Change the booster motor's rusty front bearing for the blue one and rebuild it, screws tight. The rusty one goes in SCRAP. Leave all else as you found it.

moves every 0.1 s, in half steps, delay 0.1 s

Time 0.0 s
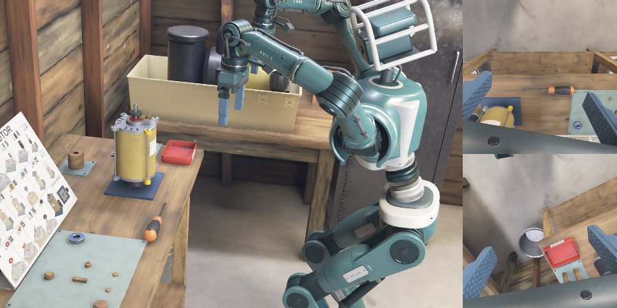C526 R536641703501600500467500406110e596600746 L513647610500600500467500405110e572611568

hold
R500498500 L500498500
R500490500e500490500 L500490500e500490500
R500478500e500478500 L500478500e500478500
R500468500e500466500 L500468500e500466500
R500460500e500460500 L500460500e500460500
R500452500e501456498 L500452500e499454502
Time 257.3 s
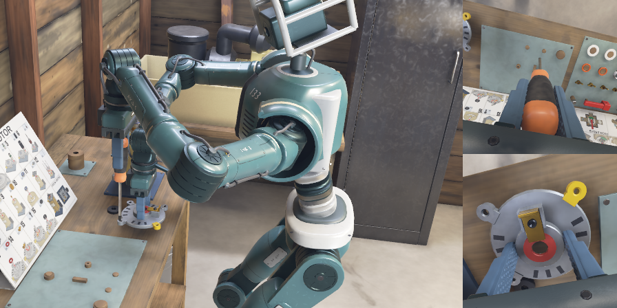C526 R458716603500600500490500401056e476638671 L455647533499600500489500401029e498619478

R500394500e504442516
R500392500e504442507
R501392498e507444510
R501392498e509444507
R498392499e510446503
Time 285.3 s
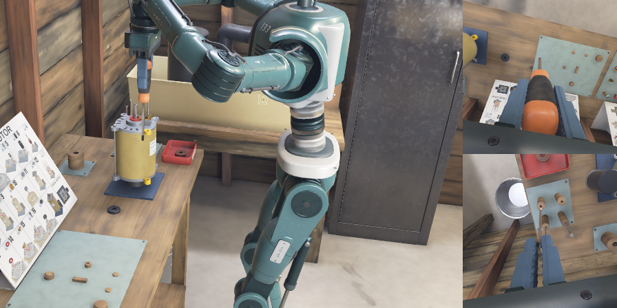C526 R445652726500600500489500401007e509595765 L460620582499600500489500401029e504591527

R500392494e497454487
R503398482e493452481
R505420454e484460475
R508446421e472470465
R511476401e466478459
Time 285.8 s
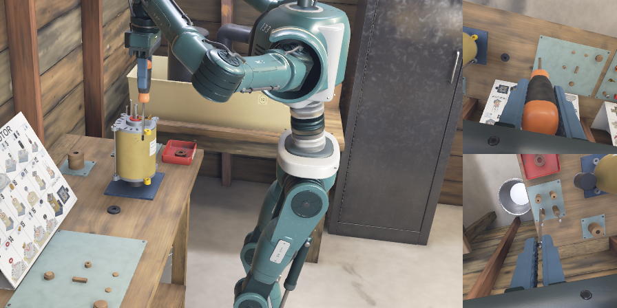C526 R446625721500600500489500401007e508584761 L460619582499600500489500401029e504591527

R511492393e466482457
R512500391
R512500391
R512502391
R512500391499500502500
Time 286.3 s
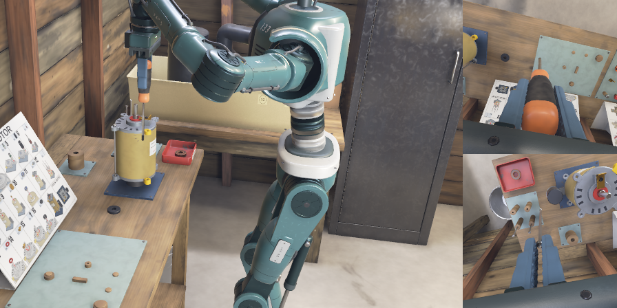C526 R449622694500600500489500401007e499580748 L460620582499600500489500401029e504591527

R512500391e467484433
R511500393e469484427
R511500393e470490423
R511502393e473492420
R512504399e479494421
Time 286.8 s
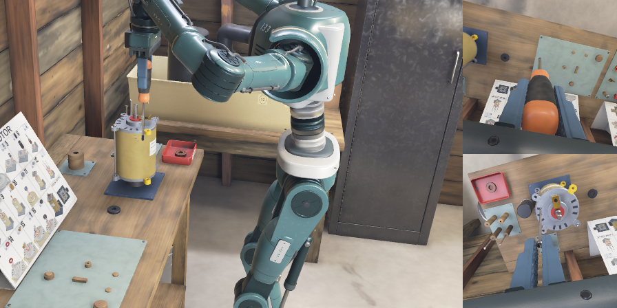C526 R453622665500600500489500401007e490577729 L460620582499600500489500401029e504591527

R510508412e485496429
R507514440
R505516468
R501512490
hold
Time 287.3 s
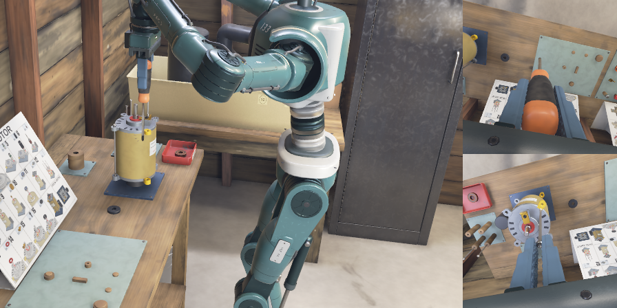C526 R456625646500600500489500401007e486576714 L460620582499600500489500401029e504591526

R500500500
hold
R500500500
R500510500
R500520500
R502528501
